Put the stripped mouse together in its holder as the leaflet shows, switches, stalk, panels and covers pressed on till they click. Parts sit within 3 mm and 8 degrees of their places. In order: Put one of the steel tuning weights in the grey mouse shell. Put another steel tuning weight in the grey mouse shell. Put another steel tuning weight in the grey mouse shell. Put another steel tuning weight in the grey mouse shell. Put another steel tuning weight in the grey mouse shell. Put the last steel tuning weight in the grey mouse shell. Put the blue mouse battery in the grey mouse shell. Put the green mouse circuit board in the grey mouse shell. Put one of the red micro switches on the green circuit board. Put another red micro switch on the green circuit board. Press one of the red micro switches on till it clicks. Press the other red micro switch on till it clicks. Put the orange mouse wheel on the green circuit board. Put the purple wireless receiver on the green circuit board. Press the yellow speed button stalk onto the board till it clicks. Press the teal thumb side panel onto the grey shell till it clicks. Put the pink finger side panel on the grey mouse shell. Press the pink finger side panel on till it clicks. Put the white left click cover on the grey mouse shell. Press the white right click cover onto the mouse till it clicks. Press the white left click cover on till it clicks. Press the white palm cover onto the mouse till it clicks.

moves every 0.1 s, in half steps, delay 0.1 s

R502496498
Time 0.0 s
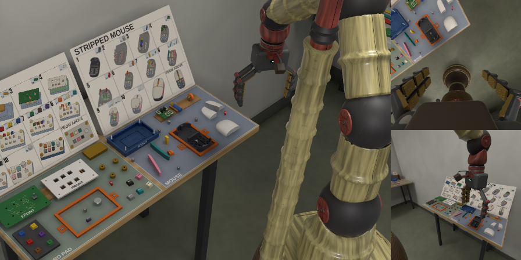C542 R563762583500600501597500525132e583633498

B502499503
B508496510
B516491521
B524487532
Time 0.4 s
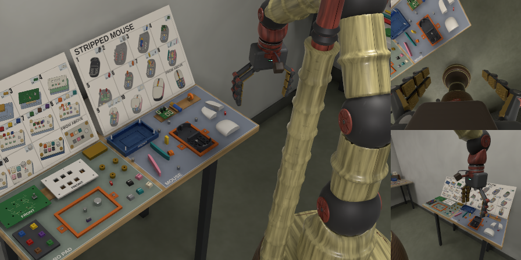C542 R560761584500600501596500527132e583633501

B531484541
B537481547
B540479552
B542479554
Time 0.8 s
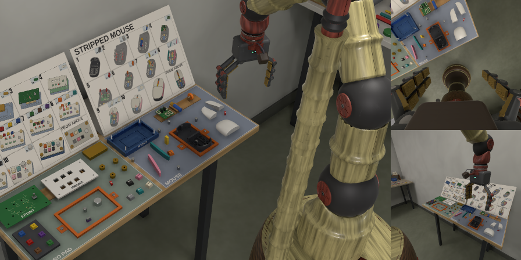C542 R546762595500600501592500539132e579633515

B542479554
B539480550
B534482545
B529486537
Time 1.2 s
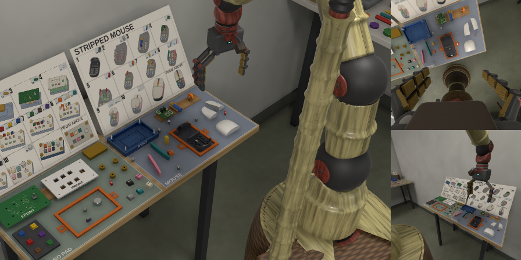C542 R530762604500600500586500552132e574633528

B522489528
B513493517
hold
hold
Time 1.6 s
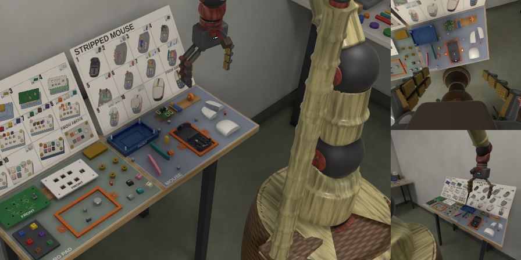C542 R523762607500600500582500557132e571633533

hold
hold
hold
R502500502
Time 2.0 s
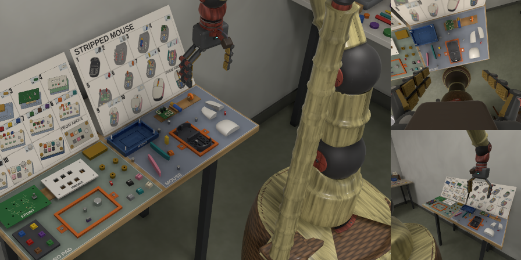C542 R523762606500600501583500556132e571633534

hold
hold
hold
hold
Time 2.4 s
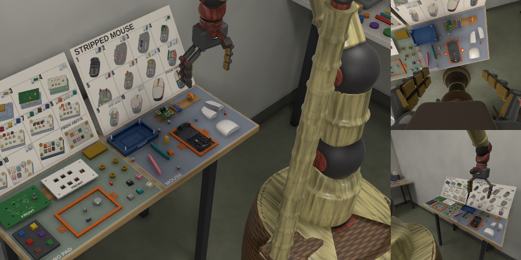C542 R523762606500600501583500556132e571633534

hold
R502502500
R502510498e496516507
R502522498e497530505
R504534499e497544505
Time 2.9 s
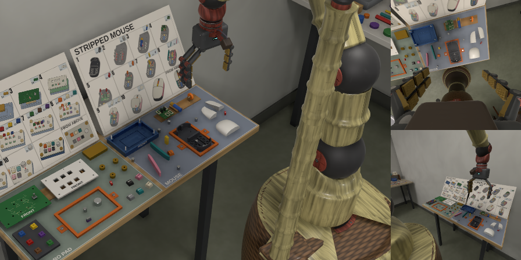C542 R523764606500600501583500556132e571636534

R504542499e496548507
R502552498e494550511
R502552498e492550510
R502546498e494548509
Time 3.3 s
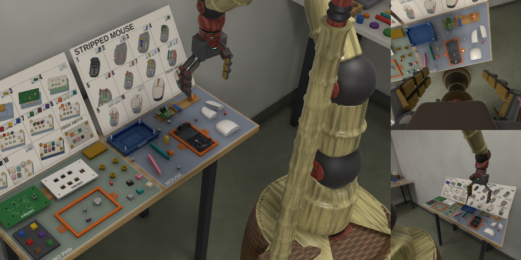C542 R523774606500600501583500556132e570645535

R504538499e497546505
R504538499e497546505
R502542498e494548507
R502540500e494548507
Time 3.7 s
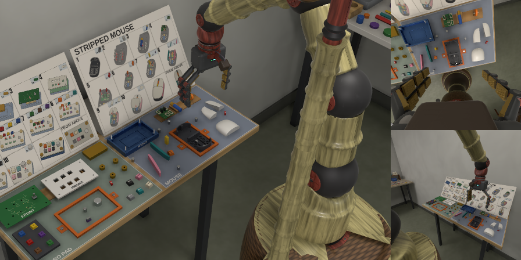C542 R523782606500600501583500556132e570653535

R502540500e494548507
R502538500e497546505
R502542498e497546505
R502538498e497546505
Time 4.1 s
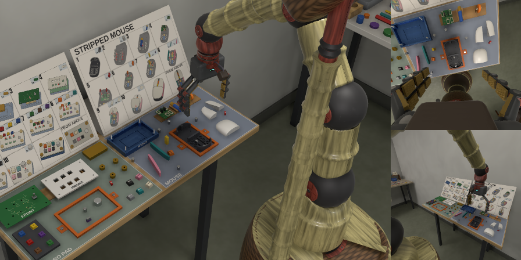C542 R523791606500600501583500556132e570662535

R502538498e497546505
R502538498e497546505
R502542498e496546507
R504538499e497544505
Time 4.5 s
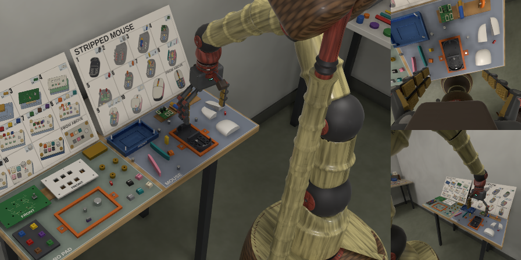C542 R523800606500600501583500556132e570671534

R502538500e497544505
R502538500e497546505
R502538498e497546505
R502530498e500542502
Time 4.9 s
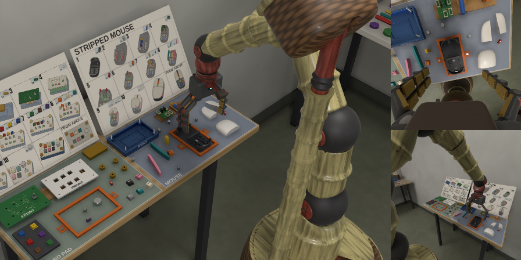C542 R523808606500600501583500556132e570679534

R502518498e500532500
hold
R502498500
hold
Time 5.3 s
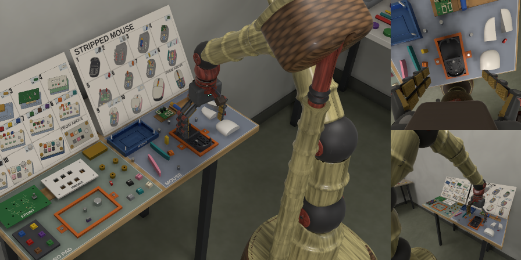C542 R523812606500600501583500556132e571683534

hold
hold
hold
R501498515500496500500
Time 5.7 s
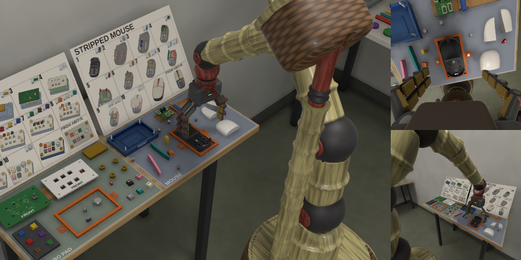C542 R523812606500600501583500556132e571683534

R499500533502492500460
R498504557503484503460
R497506573503476503460
R496506583505470505500
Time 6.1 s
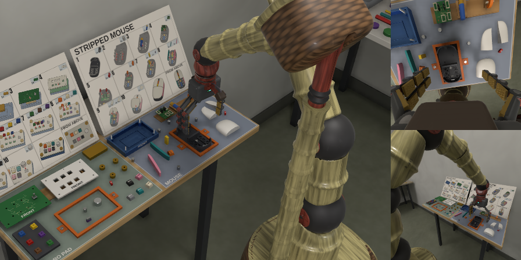C542 R522813616499600502576500565130e569686540

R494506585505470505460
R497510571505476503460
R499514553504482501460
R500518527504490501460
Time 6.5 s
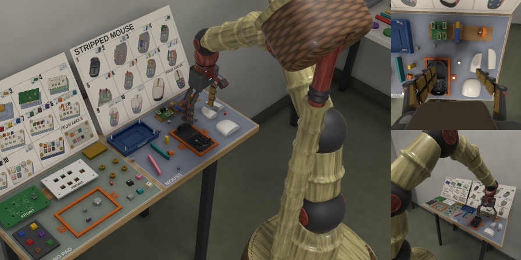C542 R521816631496600503564500577098e566691550

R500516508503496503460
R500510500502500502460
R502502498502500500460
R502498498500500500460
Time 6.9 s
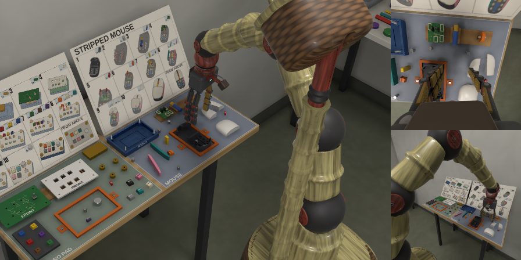C542 R521818632495600504562500578061e566692551

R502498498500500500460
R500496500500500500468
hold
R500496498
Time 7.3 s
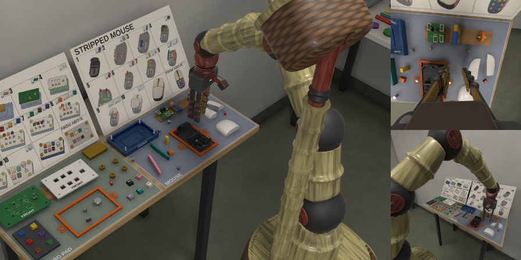C542 R521818632496600504562499578025e566692551

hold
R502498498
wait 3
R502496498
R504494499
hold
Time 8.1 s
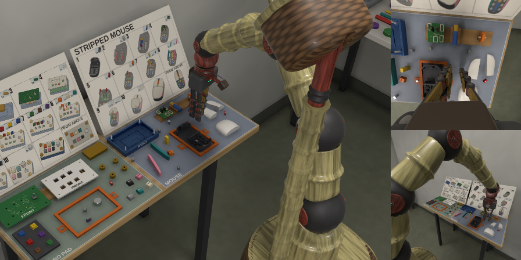C542 R521818632496600504562499578020e566692551

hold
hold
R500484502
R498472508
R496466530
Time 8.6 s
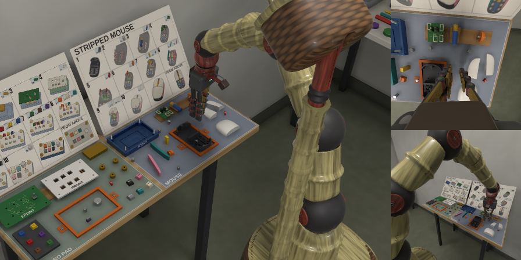C542 R521816633496600504562499578020e566692551

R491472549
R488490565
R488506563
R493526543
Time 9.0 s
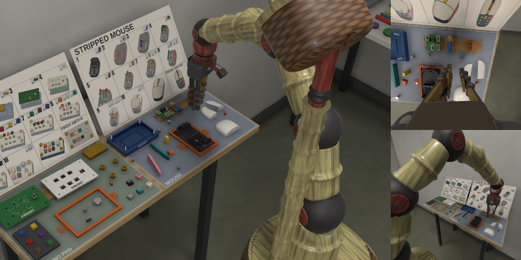C542 R519813643496600504562500578020e564696558

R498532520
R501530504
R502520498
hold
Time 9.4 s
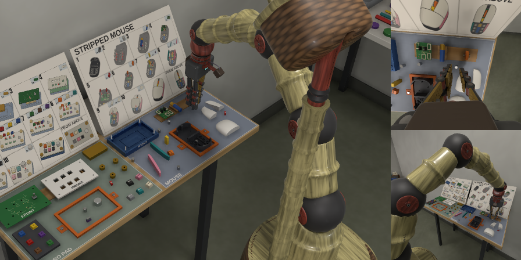C542 R518819647496600504562500578020e563700562

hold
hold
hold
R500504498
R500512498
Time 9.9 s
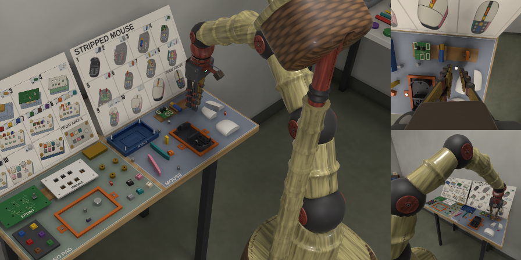C542 R518820647496600504562499578020e562700562

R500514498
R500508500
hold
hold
